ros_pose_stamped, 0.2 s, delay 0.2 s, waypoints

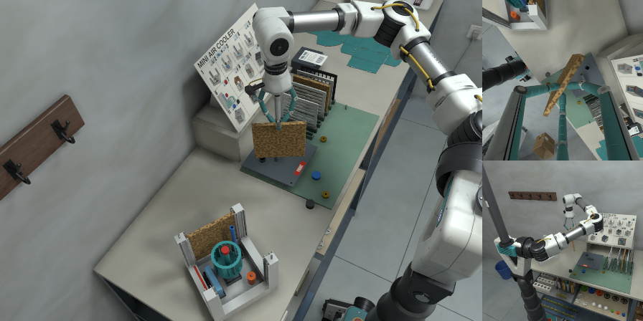R 517 -198 373, -3 -3 -100, 46 -89 1, 16, tips 0 -13 200, 13 7 199, -13 8 199. Base. Camera 160 542 1217, 36 -52 -78, -87 -49 -7
pose: {position: {x: 0.5170, y: -0.1982, z: 0.3725}, orientation: {x: 0.971, y: 0.238, z: -0.017, w: 0.009}}
gripper: {position: 0.0158}
thumb: {thumb_x: 0.0000, thumb_y: -0.0129, thumb_z: 0.2001}
index: {index_x: 0.0131, index_y: 0.0074, index_z: 0.1989}
middle: {middle_x: -0.0129, middle_y: 0.0076, middle_z: 0.1992}
base: {forward: 0.0000, left: 0.0000, turn_left: 0.000}

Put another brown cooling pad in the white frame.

pose: {position: {x: 0.4895, y: -0.0592, z: 0.3885}, orientation: {x: 0.945, y: 0.327, z: -0.025, w: 0.007}}
gripper: {position: 0.0017}
thumb: {thumb_x: 0.0000, thumb_y: -0.0039, thumb_z: 0.1972}
index: {index_x: 0.0116, index_y: 0.0010, index_z: 0.1975}
middle: {middle_x: -0.0115, middle_y: 0.0013, middle_z: 0.1979}
base: {forward: 0.0000, left: 0.0004, turn_left: 0.000}
